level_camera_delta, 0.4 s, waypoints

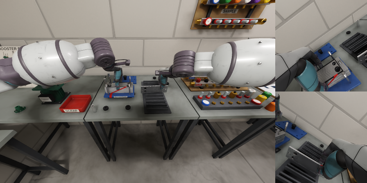R 156 335 499, 0 99 17, -2 -17 99, 0, tips 21 47 153, 29 66 155, 6 67 155. L -123 321 503, -2 100 2, 1 2 -100, 53, tips 22 -20 153, 30 -93 155, 6 -93 154. Base. Head -1 37. Camera 1230, 0 61 79, 100 0 0

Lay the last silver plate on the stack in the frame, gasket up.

R500495500500499500500t502514495i500491497m500496498 L500499500500500500484t501484497i500510499m500507498 B500500500 E500500
